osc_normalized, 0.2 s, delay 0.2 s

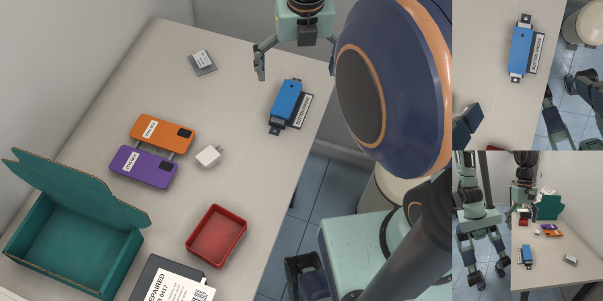R 393 154 182, 0 0 -100, -6 -100 0, 132. Base. Camera -219 337 917, 52 -2 -85, -12 -99 -5

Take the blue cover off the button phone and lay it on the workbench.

[0.117, 0.005, -0.241, 0.003, -0.004, -0.283, -0.07, 0.002, 0.001, 0.000]
